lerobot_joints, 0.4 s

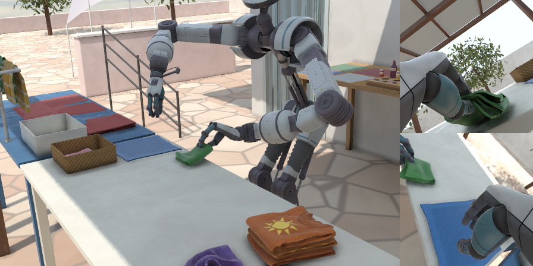R joints 125 59 -112 119 71 -41 26, 663 -161 153, 1 1 -100, 74 67 1, 32, tips 21 32 153, 30 84 155, 6 84 154. L joints 71 58 -97 126 -60 -81 111, 622 178 68, 87 -1 -49, -49 1 -87, 4, tips 21 -39 155, 30 -63 155, 9 -65 156. Torso joints 452. Base. Camera 1637 1887 747, -48 -82 -30, -85 52 -5
{"right_j1.pos": 125.0, "right_j2.pos": 59.3, "right_j3.pos": -111.5, "right_j4.pos": 119.2, "right_j5.pos": 70.9, "right_j6.pos": -40.5, "right_j7.pos": 26.3, "right_grip.pos": 27, "right_thumb_x.pos": 21.0, "right_thumb_y.pos": 32.1, "right_thumb_z.pos": 152.8, "right_index_x.pos": 29.8, "right_index_y.pos": 84.3, "right_index_z.pos": 154.8, "right_middle_x.pos": 6.0, "right_middle_y.pos": 84.2, "right_middle_z.pos": 154.5, "left_j1.pos": 71.1, "left_j2.pos": 57.9, "left_j3.pos": -97.3, "left_j4.pos": 125.8, "left_j5.pos": -59.7, "left_j6.pos": -80.6, "left_j7.pos": 111.2, "left_grip.pos": 4, "left_thumb_x.pos": 20.7, "left_thumb_y.pos": -39.2, "left_thumb_z.pos": 154.7, "left_index_x.pos": 29.7, "left_index_y.pos": -63.2, "left_index_z.pos": 155.1, "left_middle_x.pos": 8.8, "left_middle_y.pos": -64.6, "left_middle_z.pos": 156.2, "t1.pos": 452.1, "forward.pos": 0.0, "left.pos": 0.0, "turn_left.pos": 0.0}

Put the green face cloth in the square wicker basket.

{"right_j1.pos": 124.8, "right_j2.pos": 59.2, "right_j3.pos": -111.6, "right_j4.pos": 119.1, "right_j5.pos": 70.8, "right_j6.pos": -40.5, "right_j7.pos": 26.4, "right_grip.pos": 27, "right_thumb_x.pos": 21.2, "right_thumb_y.pos": 31.8, "right_thumb_z.pos": 152.9, "right_index_x.pos": 29.8, "right_index_y.pos": 83.7, "right_index_z.pos": 154.8, "right_middle_x.pos": 6.1, "right_middle_y.pos": 84.3, "right_middle_z.pos": 154.4, "left_j1.pos": 69.3, "left_j2.pos": 60.5, "left_j3.pos": -98.9, "left_j4.pos": 123.6, "left_j5.pos": -64.3, "left_j6.pos": -80.4, "left_j7.pos": 115.8, "left_grip.pos": 0, "left_thumb_x.pos": 26.2, "left_thumb_y.pos": -84.0, "left_thumb_z.pos": 135.7, "left_index_x.pos": 28.0, "left_index_y.pos": -36.8, "left_index_z.pos": 142.6, "left_middle_x.pos": 6.9, "left_middle_y.pos": -49.7, "left_middle_z.pos": 148.1, "t1.pos": 453.0, "forward.pos": 0.0, "left.pos": 0.0, "turn_left.pos": 0.0}
